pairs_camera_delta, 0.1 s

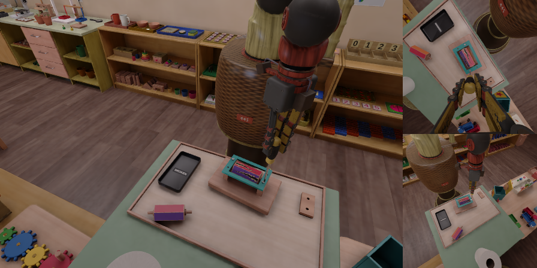R 174 26 540, 0 76 65, 84 -35 41, 24. Camera 1312, 0 -76 -65

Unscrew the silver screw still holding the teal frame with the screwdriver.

position x=+1 y=+0 z=-1 rotation rx=+0.2 ry=+23.5 rz=+20.2 grip=-9
